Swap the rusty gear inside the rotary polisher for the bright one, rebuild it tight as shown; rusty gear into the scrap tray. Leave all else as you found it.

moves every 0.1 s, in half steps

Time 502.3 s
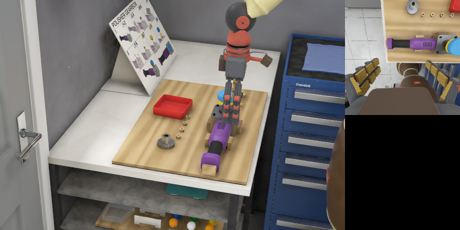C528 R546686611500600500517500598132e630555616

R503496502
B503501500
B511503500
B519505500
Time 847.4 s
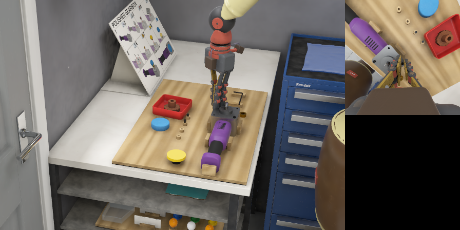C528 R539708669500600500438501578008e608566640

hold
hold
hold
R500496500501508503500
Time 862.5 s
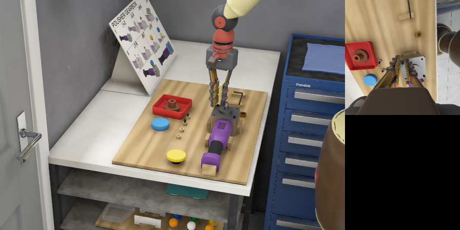C528 R541707671500600500596500471014e609566640

R496498502500380500500
R496498500500380500500
R497498498500380500500
R496498495500380500500
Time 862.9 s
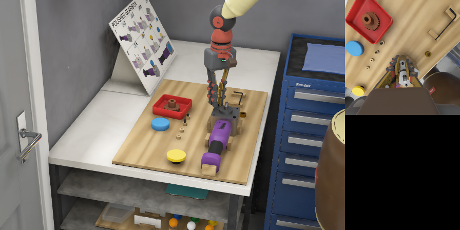C528 R539707671500600500585500552014e608566641

R498498496500380500500
R499498494500380500500
R500498493500380500500
R501498491500380500500
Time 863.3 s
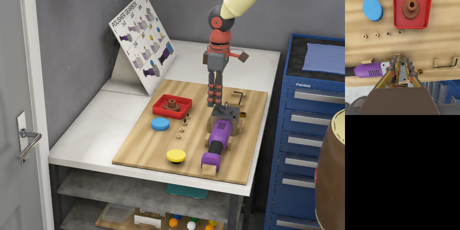C528 R538707670500600500518500598014e608566640

R505498492500380500500
R509498494499380502500
R508498495500388500500
R504498498500428500500
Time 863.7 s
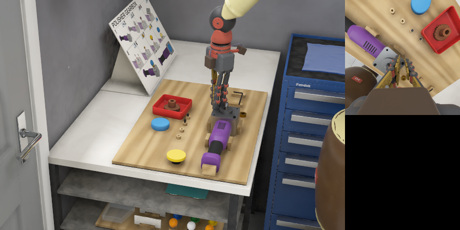C528 R539707669500600500442500582014e608566640

R501498498500470500500
hold
hold
R503498499500500500486
Re491496504
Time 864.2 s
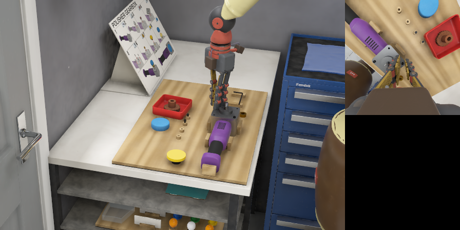C528 R539707669500600500437500578014e608566640

hold
hold
hold
hold
